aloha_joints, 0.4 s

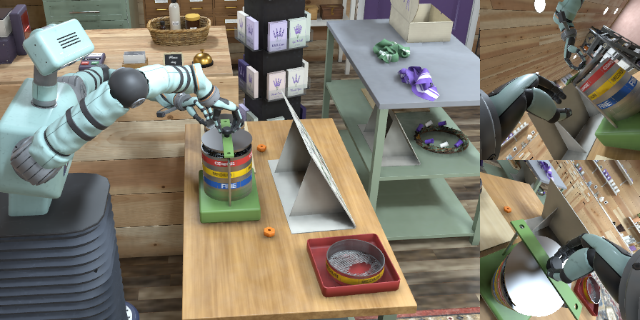R joints 140 38 -112 90 113 -57 82, 555 30 1035, -1 0 -100, 97 26 0, 23, tips 13 22 104, 18 59 105, 4 58 105. L joints 17 78 -14 118 1 15 66, 499 230 965, 55 -61 -57, -38 43 -82, 19, tips 12 -24 104, 18 -55 105, 4 -55 105. Torso joints 168. Base. Camera 487 -1530 1847, 6 86 -51, 100 -7 -1
[0.302, 1.362, -0.247, 2.065, 0.013, 0.264, 1.155, 0.24, 0.012, -0.024, 0.104, 0.018, -0.055, 0.105, 0.004, -0.055, 0.105, 2.450, 0.660, -1.957, 1.577, 1.973, -0.995, 1.433, 0.29, 0.013, 0.022, 0.104, 0.018, 0.059, 0.105, 0.004, 0.058, 0.105, 0.168, 0.000, 0.000, 0.000]

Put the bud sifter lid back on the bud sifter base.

[0.301, 1.362, -0.247, 2.066, 0.013, 0.264, 1.154, 0.24, 0.012, -0.024, 0.104, 0.018, -0.056, 0.105, 0.004, -0.055, 0.105, 2.440, 0.654, -1.966, 1.590, 1.944, -0.978, 1.455, 0.11, 0.014, 0.037, 0.100, 0.017, 0.049, 0.103, 0.003, 0.053, 0.104, 0.168, 0.000, 0.000, 0.000]
